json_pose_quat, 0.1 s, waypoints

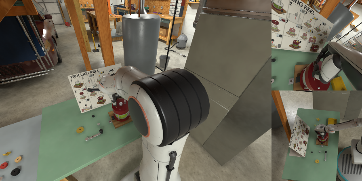R 579 -108 137, 2 -2 -100, 79 -61 3, 2, tips 23 50 154, 26 81 157, 10 64 89, -15 61 79, -32 59 72. Base. Camera 11 108 722, 64 -43 -63, -56 -83 0
{"arm": {"position": [0.579, -0.108, 0.137], "rotation": [0.014, 0.896, 0.443, 0.002], "gripper": 0.002, "thumb": [0.023, 0.050, 0.154], "index": [0.026, 0.081, 0.157], "middle": [0.010, 0.064, 0.089], "ring": [-0.015, 0.061, 0.079], "little": [-0.032, 0.059, 0.072]}, "base": [0.000, 0.000, 0.000]}

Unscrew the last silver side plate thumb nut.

{"arm": {"position": [0.580, -0.107, 0.136], "rotation": [0.015, 0.893, 0.450, 0.007], "gripper": 0.001, "thumb": [0.025, 0.058, 0.151], "index": [0.027, 0.074, 0.154], "middle": [0.010, 0.065, 0.089], "ring": [-0.015, 0.062, 0.079], "little": [-0.031, 0.059, 0.072]}, "base": [0.000, 0.001, 0.001]}
